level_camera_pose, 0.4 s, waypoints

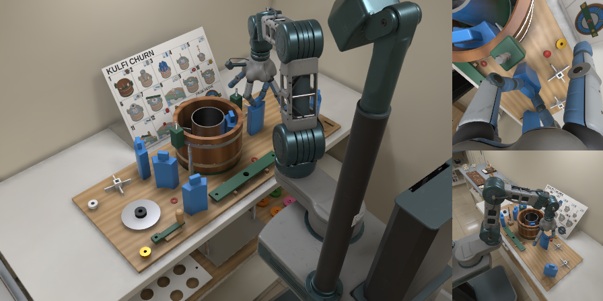R 107 890 1228, 0 100 0, 64 0 77, 26, tips 0 -23 156, 113 0 148, 0 22 157, -113 0 148. Base. Camera 1039, 0 68 74, 100 0 0
R527722557500600500564500577026t500500500i500500500m500500500r500500500 B500500500

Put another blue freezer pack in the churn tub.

R527721557500600500564500577011t500515492i491500505m500475486r504500503
